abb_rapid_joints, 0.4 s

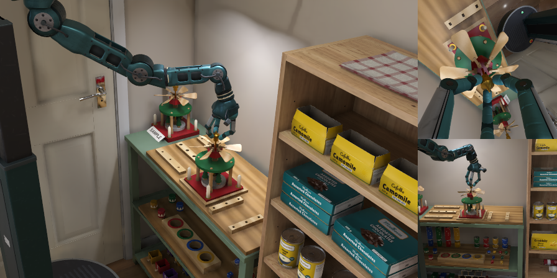R joints 37 52 43 -13 -74 -148, 529 -343 257, -10 23 -97, -37 89 25, 24, tips 0 -20 152, 17 10 151, -18 10 152. Torso joints 832. Base. Camera -627 -1562 1193, 59 64 -50, 75 -66 4
MoveAbsJ [36.9,52.5,43.3,-13.2,-74.1,-148.1], vmax, fine, tool0;
g_MoveTo 23.6;
Set_thumb [0.0,-20.0,151.7];
Set_index [16.9,9.7,151.5];
Set_middle [-18.1,10.4,151.8];
Set_torso [832.4];
Set_base [0.0,0.0,0.0];

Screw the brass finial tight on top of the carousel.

MoveAbsJ [36.4,55.4,37.2,-25.3,-90.1,-96.6], vmax, fine, tool0;
g_MoveTo 8.0;
Set_thumb [0.0,-13.1,149.5];
Set_index [7.7,4.7,147.5];
Set_middle [-7.9,4.3,147.7];
Set_base [0.2,0.0,0.0];
